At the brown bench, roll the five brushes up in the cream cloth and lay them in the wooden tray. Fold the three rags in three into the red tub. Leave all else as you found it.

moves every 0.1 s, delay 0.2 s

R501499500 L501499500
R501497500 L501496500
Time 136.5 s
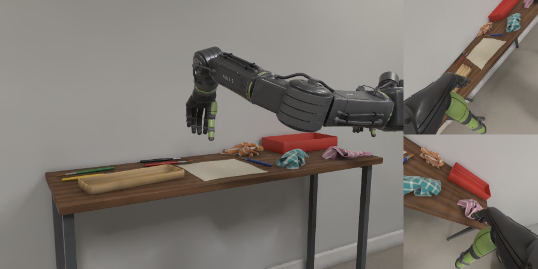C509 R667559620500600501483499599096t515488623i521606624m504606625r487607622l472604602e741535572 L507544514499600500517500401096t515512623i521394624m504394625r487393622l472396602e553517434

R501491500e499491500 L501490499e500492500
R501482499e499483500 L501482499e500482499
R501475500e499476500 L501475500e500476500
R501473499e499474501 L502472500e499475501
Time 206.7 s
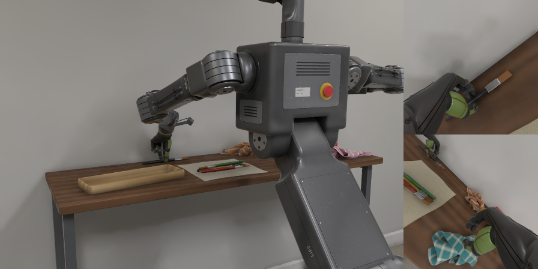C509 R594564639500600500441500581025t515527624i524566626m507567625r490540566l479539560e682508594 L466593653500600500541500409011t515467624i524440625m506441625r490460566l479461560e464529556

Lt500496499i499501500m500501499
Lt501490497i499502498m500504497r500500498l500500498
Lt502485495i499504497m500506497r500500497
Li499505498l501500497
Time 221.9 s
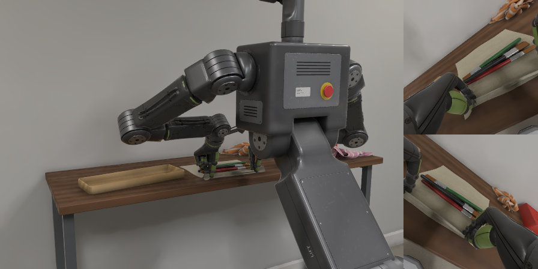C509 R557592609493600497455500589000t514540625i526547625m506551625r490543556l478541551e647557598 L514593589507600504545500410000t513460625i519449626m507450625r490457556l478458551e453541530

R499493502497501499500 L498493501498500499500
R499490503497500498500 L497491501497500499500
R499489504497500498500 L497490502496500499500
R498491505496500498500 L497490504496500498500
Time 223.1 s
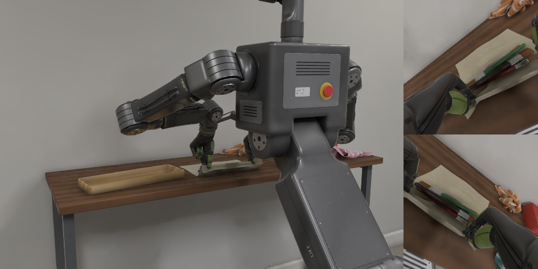C509 R554585615502598481457518588000t514540625i526547625m506551625r490543556l478541551e637554606 L511585595514598486544482412000t513460624i519449626m507449625r490457556l478458551e452534535

R497497507495500497500 L496497506496500498500
R497498506495500497500 L496498506495500498500e500493506
R497498507496500498500 L496498506495500497500
R497498507496500498500 L496498506495500497500
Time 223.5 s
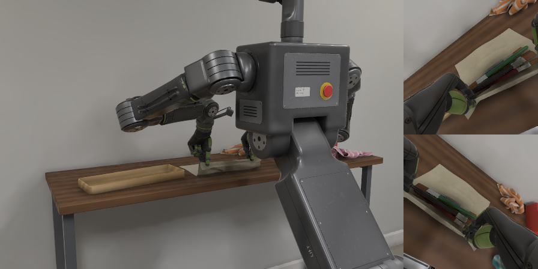C509 R553583618505596473457527586000t514540625i526547625m506551625r490543556l478541551e634553608 L510584597517596480543474414000t513460624i519448626m507449625r490457556l478458551e452532537

R497498507496500497500 L497498507495500498500
R497499507495500497500 L496499507495500498500
R497500507495500498500 L496499506496500498500
R497500507496500498500 L497499506496500497500
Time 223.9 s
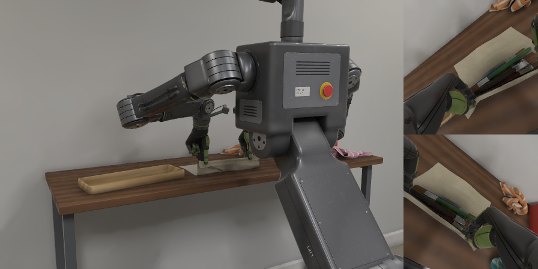C509 R551583621509594467458534584000t514540625i526547625m506551625r490543556l478541551e630552610 L508584600521594472542466416000t513460624i519448626m507449625r490457556l478458551e453530540

R497500507496500498500 L497500507496500497500
R497501507495500498500 L496501507495500497500
R497502507495500498500 L496502506495500498500
R497502506496500498500 L497502505496500498500
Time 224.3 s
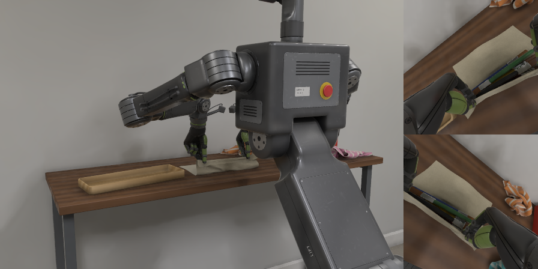C509 R550583624512591460460542582000t514540625i526547625m506551625r490543556l478541551e626551612 L507584603525591466541459418000t513460624i519448626m507449625r490457556l478458551e454530542

R498502505497500498500 L497502505497500498500
R499501504497500498500 L497501504497500499500
R499501504 L498501503497500499500
R499500503499500499500 L498501502498500499500
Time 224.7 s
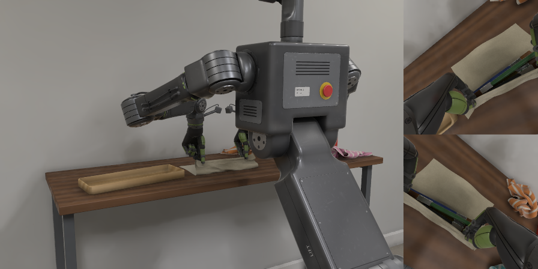C509 R548585626515588454461548579000t514540625i526547625m506551625r490543556l478541551e623551613 L505585606527588461539452421000t513460624i519448626m507449625r490457556l478458551e455530544

R500500501499500499500 L499500501499500499500
R500500500
hold
hold
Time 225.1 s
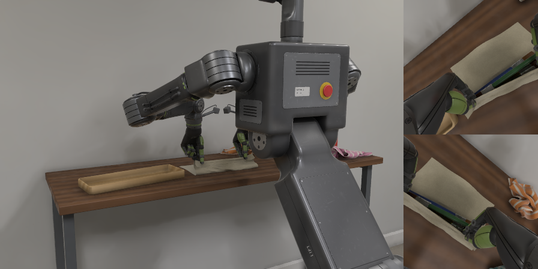C509 R548585627516586452462550578000t514540625i526547625m506551625r490543556l478541551e622550614 L505586607528586458539450423000t513460624i519448626m507449625r490457556l478458551e456530545

R500499501 L499499500
R499499502 L499500502501500501500
R498499504501499501500 L499500503
R497499505502499501500 L498499504502500501500
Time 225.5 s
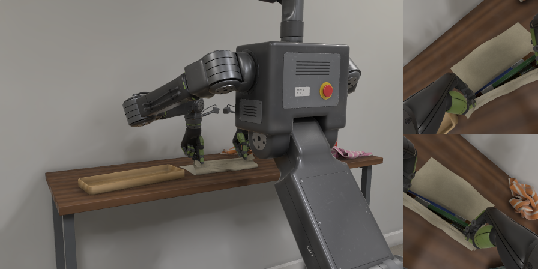C509 R547585628516586452462550578000t514540625i526547625m506551625r490543556l478541551e621550614 L505586608528587459539450422000t513460624i519448626m507449625r490457556l478458551e456530545

R497500506502500501500 L498499505
R497500506502500501500 L498500505502500501500
R497500505502500502500 L498500505502500501500
R497500504502500502500 L498501504503500501500
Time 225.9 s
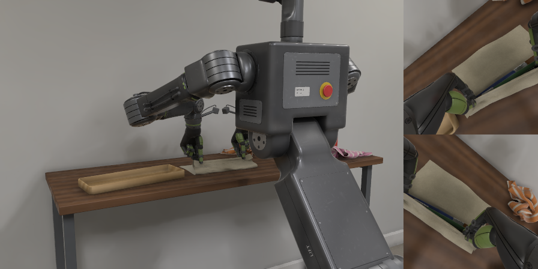C509 R546586631515588454461548579000t514540625i526547625m506551625r490543556l478541551e621550614 L504586610527588461540453421000t513460624i519448626m507449625r490457556l478458551e456530546

R498501503503500501500 L499501503503500501500
R498501503503500501500 L499501503503500501500
R498501503503500502500 L498501503503500502500
R499501503 L498501503
